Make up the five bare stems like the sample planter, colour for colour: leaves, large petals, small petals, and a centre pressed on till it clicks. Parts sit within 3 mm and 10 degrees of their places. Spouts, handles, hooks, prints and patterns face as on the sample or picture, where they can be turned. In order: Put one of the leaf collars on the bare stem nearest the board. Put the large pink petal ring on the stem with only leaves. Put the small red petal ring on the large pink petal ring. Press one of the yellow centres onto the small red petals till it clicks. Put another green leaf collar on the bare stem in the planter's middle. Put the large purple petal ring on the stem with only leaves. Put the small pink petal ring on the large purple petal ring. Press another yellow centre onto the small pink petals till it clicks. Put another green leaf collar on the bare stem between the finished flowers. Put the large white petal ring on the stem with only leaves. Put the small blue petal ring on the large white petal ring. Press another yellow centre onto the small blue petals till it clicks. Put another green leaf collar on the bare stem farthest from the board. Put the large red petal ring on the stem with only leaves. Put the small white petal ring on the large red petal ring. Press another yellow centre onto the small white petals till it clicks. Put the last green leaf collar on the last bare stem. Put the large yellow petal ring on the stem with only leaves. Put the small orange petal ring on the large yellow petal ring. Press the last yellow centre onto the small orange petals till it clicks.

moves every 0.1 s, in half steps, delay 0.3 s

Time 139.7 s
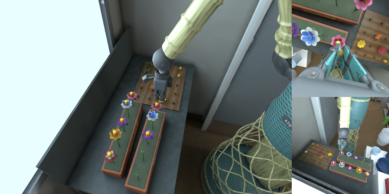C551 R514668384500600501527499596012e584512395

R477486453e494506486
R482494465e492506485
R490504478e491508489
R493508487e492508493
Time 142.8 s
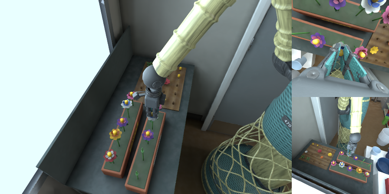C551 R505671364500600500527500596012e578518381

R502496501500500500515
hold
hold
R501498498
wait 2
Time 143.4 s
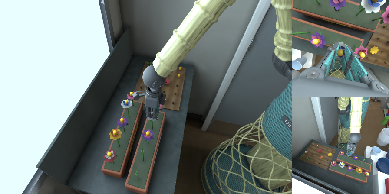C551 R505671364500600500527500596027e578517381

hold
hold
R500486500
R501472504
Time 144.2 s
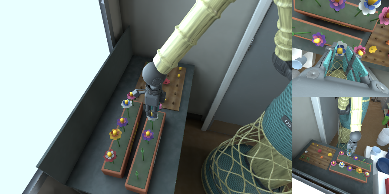C551 R505667365500600500527500596027e580516382

R494520601
R495528603500498500500
R495532605
R495534605502496501500
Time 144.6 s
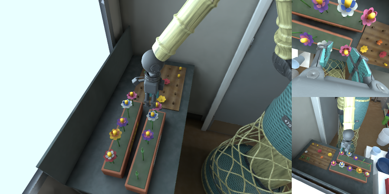C551 R504665381500600500526500596054e581514392

R493534605
R493534605502498501500
R493534603500496500500e483526576
R495536603e484530579
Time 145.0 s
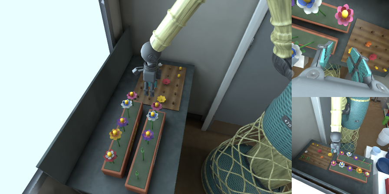C551 R503674407500600500524500597054e575519411

R495536603502498501500e486530571
R494534601502496501500e488530565
R494534601e489534568
R493534603502498501500
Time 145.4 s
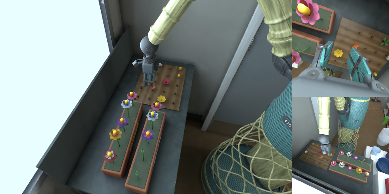C551 R502681427501600499522501598054e572523424

R495536605502496501500
R493536603
R494536601502498501500
R494538599502498501500
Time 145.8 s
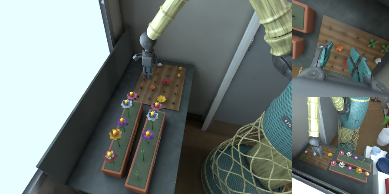C551 R500690453501600499519500598054e570533444

R495538591502498501500
R496538580
R496536568501498503500
R498536554
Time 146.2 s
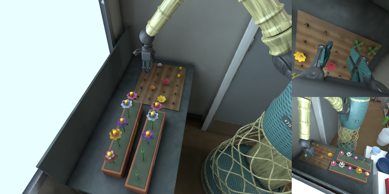C551 R499697472501600500518500598054e569541455

R498536541500498500500
R499538531
R499534516
R500522506
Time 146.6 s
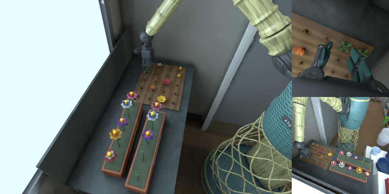C551 R498707488500600499516501599054e568552467

R501510498
hold
R501496498
hold
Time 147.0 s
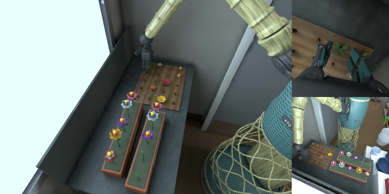C551 R498712491501600499516501599054e567557469

hold
hold
R501498496
hold
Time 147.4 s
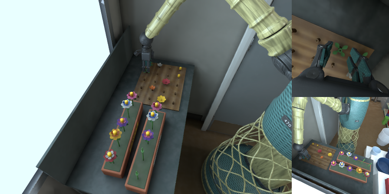C551 R498712490500600500516500599054e566557469

hold
R501498498
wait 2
R503512499502500501500e496510505
R503528499e492518506
R503534499e488522505
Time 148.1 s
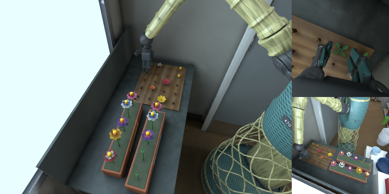C551 R498712490500600500516500599054e566557469

R502530501e489520503
R500516500
hold
hold
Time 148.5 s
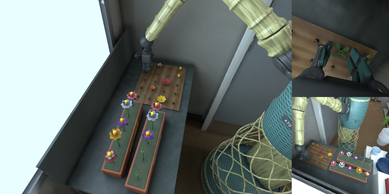C551 R499718490500600500516500599054e564561470

R501498498500498500475
hold
hold
hold
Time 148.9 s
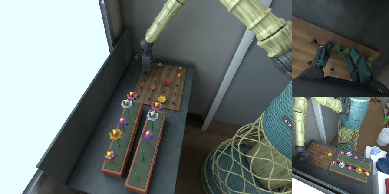C551 R499720490500600500516500599054e564562470

hold
hold
hold
hold
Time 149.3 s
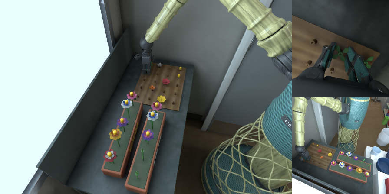C551 R499719490500600500515500599035e564562470

R503488499
R501476496
R500462481
R500452460500498500500
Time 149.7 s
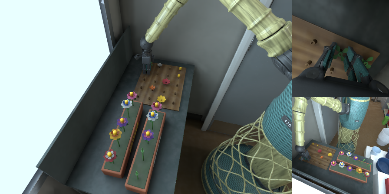C551 R499719490500600500515500599032e564561470

R497442436502496501500
R496436417500494500500
R496436406500492500500
R494442404500490500500
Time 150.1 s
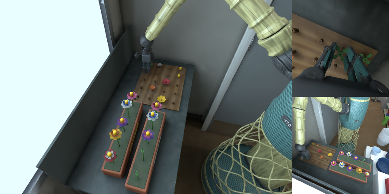C551 R499712486500600500514500599032e566555467

R495446402501490498500
R494448398499490497500
R494450398498490499500
R494452398498490499500e511464451
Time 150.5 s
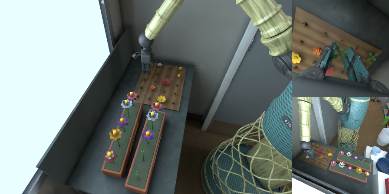C551 R497698464499600501508499600032e567540450

R495454396500490500500e510466449
R495458396500488500500e509468444
R495460394498488499500
R493460393498488499500
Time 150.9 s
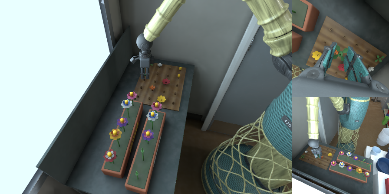C551 R496687442500600501500499600032e569531437

R493462393498488499500
R493466393500488500500
R493468393500488500500
R496468392498486499500
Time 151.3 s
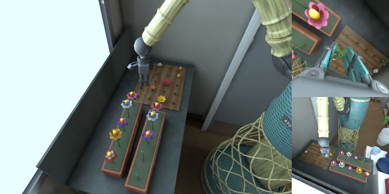C551 R494679421500600501492499600032e570527427

R495470389498486499500
R494474391500488500500
R492476391500488500500
R493476389498488499500e498500453
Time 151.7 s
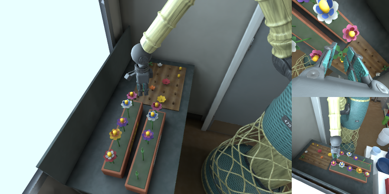C551 R493671394500600501481499598032e571522410

R495480389498488499500e495502455
R493482389497488501500e495504448
R493486389500488500500e494508444
R493490387500488500500
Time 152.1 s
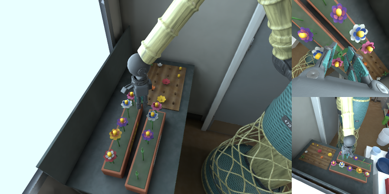C551 R491666370500600501472499596032e570522397

R495494387498490499500
R493494389497490501500
R493500389499490502500
R495506389500490500500
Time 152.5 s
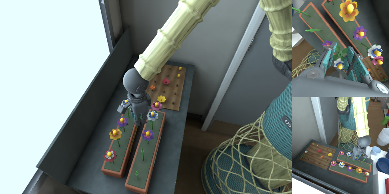C551 R489663346500600501463499593032e569524384

R495512396498490499500
R493516408498492499500
R495520423499494502500
R497524434499496502500
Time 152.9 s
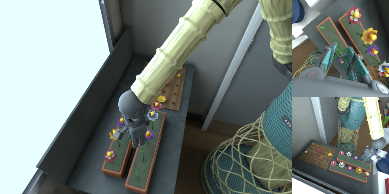C551 R488664321500600501456499590032e566530369

R500528448498496499500
R497530461
R496530478499498502500
R500526487499498502500
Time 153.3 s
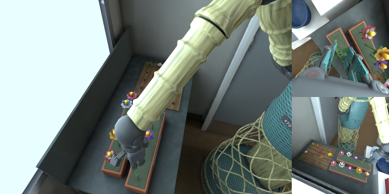C551 R487668306500600501453499588032e564535361

R502514494
hold
R499500502
hold
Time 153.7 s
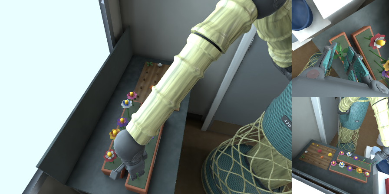C551 R486675300500600500451500587032e561540356

hold
hold
hold
hold
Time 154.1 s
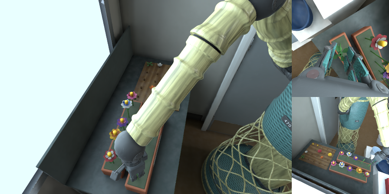C551 R486675300500600500451500587032e561541356

hold
R503504503
R505506506
R506510508
R506512506
R503514503
R501516503
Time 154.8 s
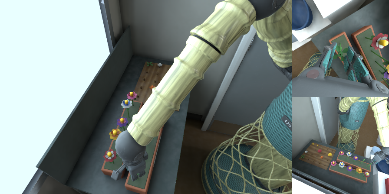C551 R487676301500600500451500587032e561540356

R502520501
R500520500
R500514500
hold
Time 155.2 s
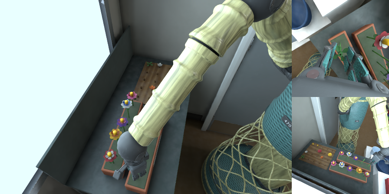C551 R488679302500600500451500587032e561541356

hold
hold
R500508500
R500516500
